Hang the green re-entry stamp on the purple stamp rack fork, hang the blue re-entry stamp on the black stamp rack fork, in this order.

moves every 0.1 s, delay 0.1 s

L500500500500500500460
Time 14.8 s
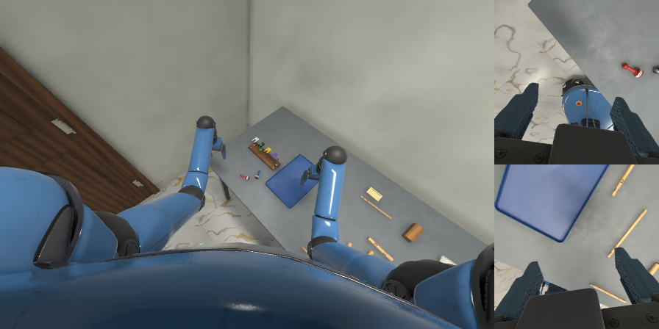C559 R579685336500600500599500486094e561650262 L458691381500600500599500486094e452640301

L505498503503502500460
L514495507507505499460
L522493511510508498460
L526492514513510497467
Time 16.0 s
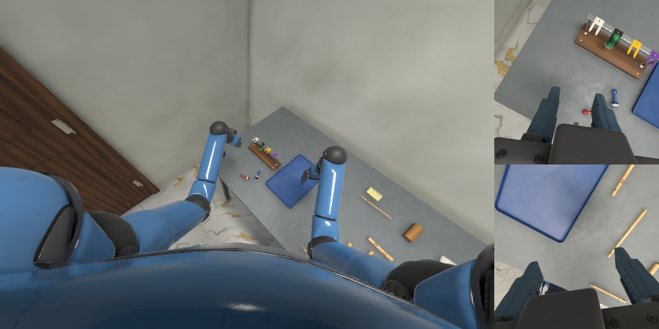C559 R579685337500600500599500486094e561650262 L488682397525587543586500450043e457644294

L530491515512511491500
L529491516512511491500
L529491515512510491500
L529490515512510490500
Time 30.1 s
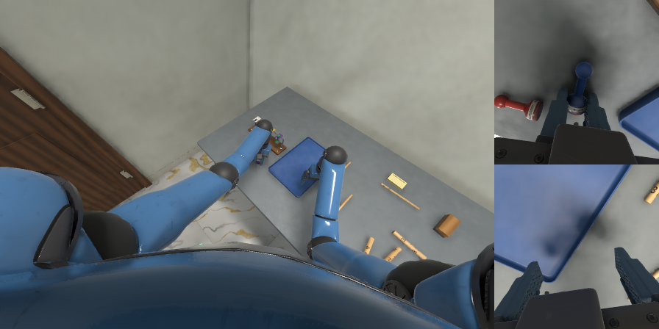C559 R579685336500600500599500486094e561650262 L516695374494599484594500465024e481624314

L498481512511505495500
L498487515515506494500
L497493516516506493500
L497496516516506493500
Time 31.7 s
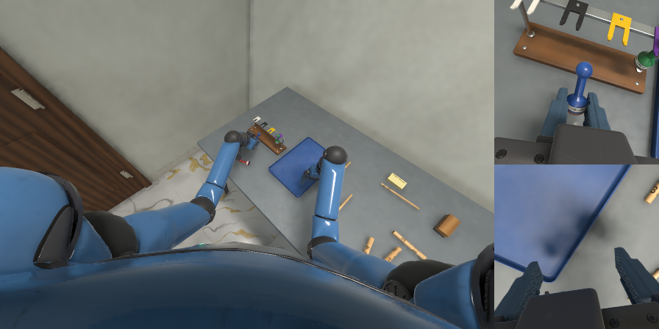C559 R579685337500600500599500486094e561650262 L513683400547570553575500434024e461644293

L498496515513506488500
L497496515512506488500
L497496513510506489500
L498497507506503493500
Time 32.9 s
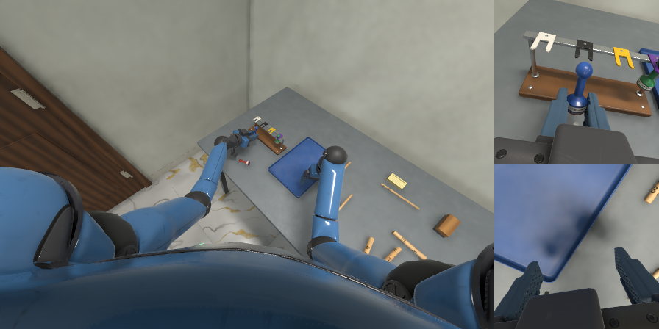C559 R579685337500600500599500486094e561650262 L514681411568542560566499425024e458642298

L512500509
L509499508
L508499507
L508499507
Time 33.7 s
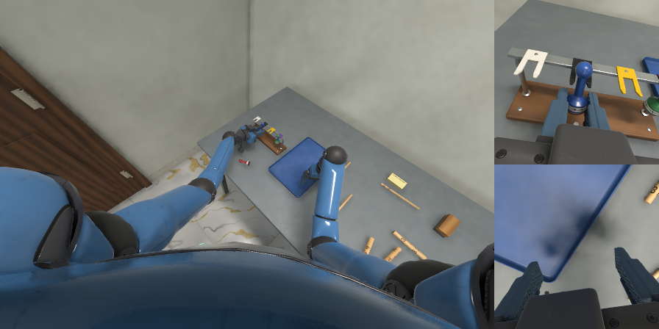C559 R579685337500600500599500486094e561650262 L522682417568542560566500425024e462636307

L501503501
hold
L500500500
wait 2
L500500500500501500516
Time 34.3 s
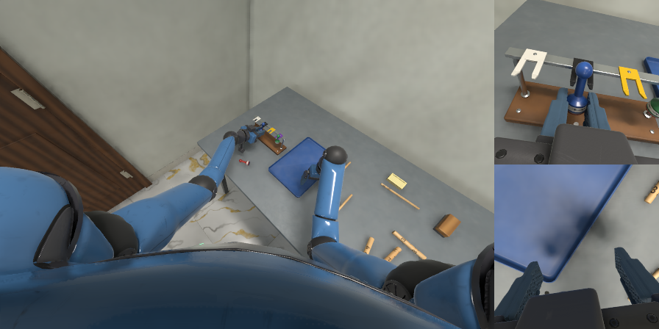C559 R579685337500600500599500486094e561650262 L522682418568542560566500425024e463634309

hold
hold
hold
hold
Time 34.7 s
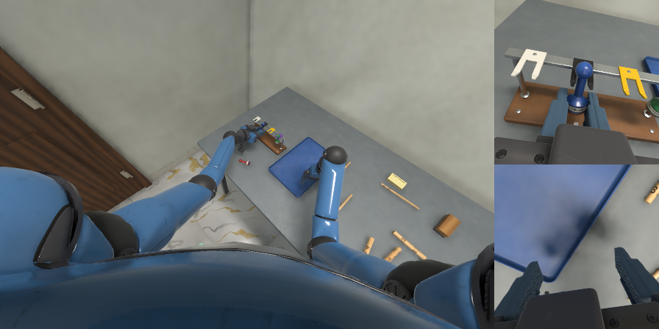C559 R579685337500600500599500486094e561650262 L522683418569542559566500424027e463634309

hold
hold
hold
L497498497
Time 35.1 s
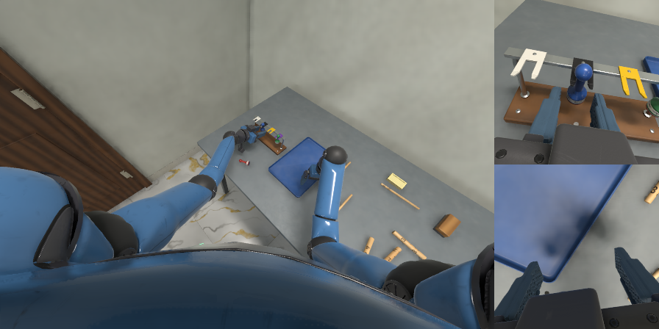C559 R579685337500600500599500486094e561650262 L522683418569542559566500424040e463634309

L492496493
L487495489
L484494485
L481489482501500500530
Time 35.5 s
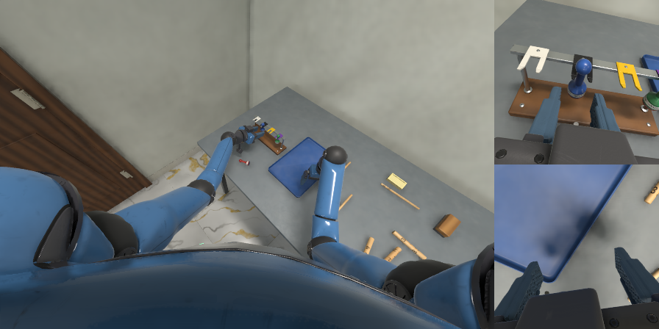C559 R579685336500600500599500486094e561650262 L519681415569542559566500425040e461637305

L478481480
L478473481500500500500
L481466483
L484467486
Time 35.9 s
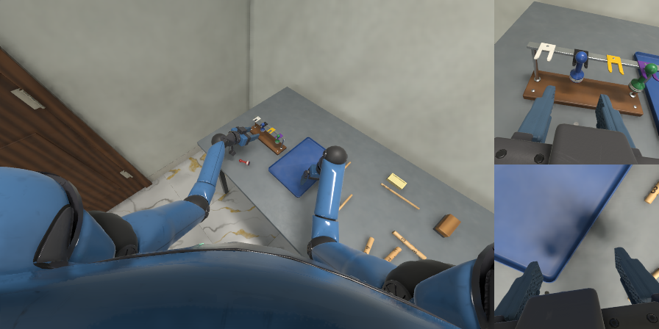C559 R579685337500600500599500486094e561650262 L510673407568542560566500425062e456644293

L488475489
L493484494
L498493498
hold
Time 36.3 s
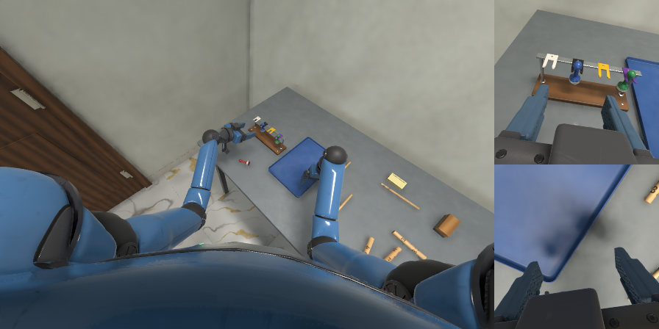C559 R579685337500600500599500486094e561650262 L504662402568542560566500425070e454647288

hold
hold
hold
hold
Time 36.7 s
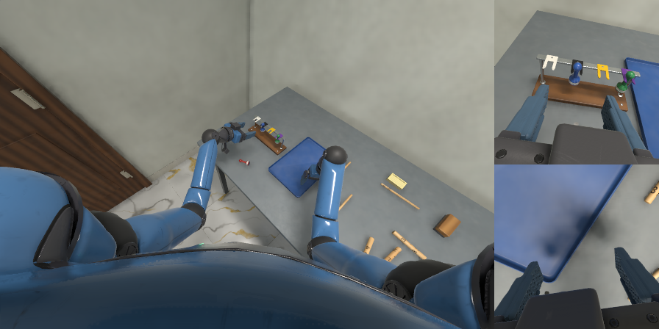C559 R579685337500600500599500486094e561650262 L504662402568542560566500425070e453647288

hold
hold
hold
hold
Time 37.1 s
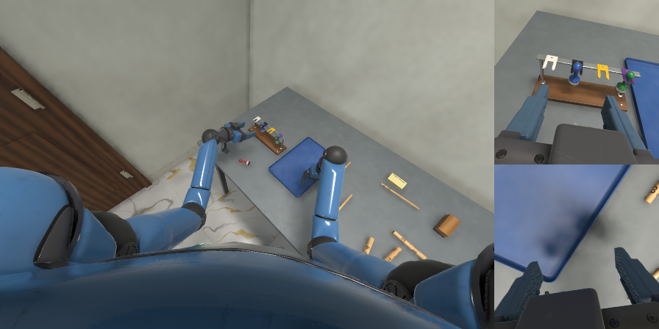C559 R579685337500600500599500486094e561650262 L504662402568542560566500425070e454647288

done
